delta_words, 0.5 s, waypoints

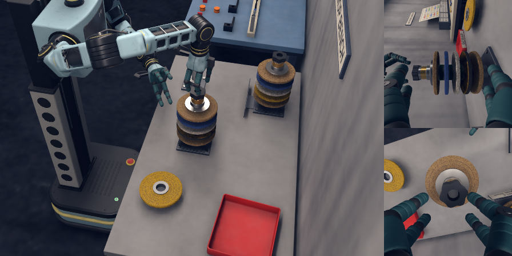R 43 982 1134, 0 100 -1, 44 0 90, 55, tips 19 -36 131, 19 36 131, -19 36 131, -19 -36 131. L -77 1134 1265, 39 5 -92, -2 100 4, 112, tips 19 66 131, 19 -66 131, -19 -66 131, -19 66 131. Base. Camera 1291, 2 73 69, 100 -2 0

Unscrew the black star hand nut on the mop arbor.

R left 1 down 4 tipaway 0t500500500i500499500m500499500r500501500 L left 1 near 2 tipaway 0t500500500r500500500 B500499500
